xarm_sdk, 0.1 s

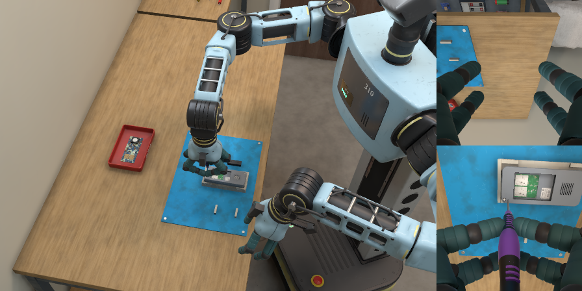R 506 -29 85, -1 2 -100, -90 43 2, 3, tips 18 -10 107, 19 9 107, -19 5 109, -19 -5 109. L 479 233 178, 31 -17 -94, 49 87 0, 58, tips 19 37 131, 19 -36 131, -19 -37 131, -19 36 131. Base. Camera 707 680 1135, -19 -59 -79, -95 31 0
right.set_servo_cartesian([505.8, -28.5, 84.8, 178.9, 0.7, -115.7])
right.set_gripper_position(23)
right.move_thumb(18.3, -9.9, 107.2)
right.move_index(18.6, 9.3, 107.4)
right.move_middle(-18.6, 4.7, 109.1)
right.move_ring(-18.6, -4.6, 109.3)
left.set_servo_cartesian([478.8, 232.8, 177.5, 179.9, 20.5, 150.7])
left.set_gripper_position(439)
left.move_thumb(18.6, 37.5, 131.4)
left.move_index(18.6, -36.4, 131.0)
left.move_middle(-18.6, -36.8, 131.1)
left.move_ring(-18.6, 36.5, 131.1)
base.move(0.0, 0.0, 0.0)

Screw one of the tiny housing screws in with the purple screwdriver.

right.set_servo_cartesian([495.6, -28.1, 86.2, 179.0, 1.1, -77.2])
right.set_gripper_position(0)
right.move_thumb(17.4, 0.2, 99.3)
right.move_index(26.6, -5.8, 93.3)
right.move_middle(-18.6, -12.7, 91.8)
right.move_ring(-18.6, 12.6, 91.9)
left.set_servo_cartesian([478.9, 232.8, 177.4, 179.8, 20.4, 150.7])
left.set_gripper_position(441)
left.move_thumb(18.5, 37.1, 131.6)
left.move_index(18.6, -36.8, 131.1)
left.move_middle(-18.6, -37.1, 131.1)
left.move_ring(-18.6, 36.8, 131.1)
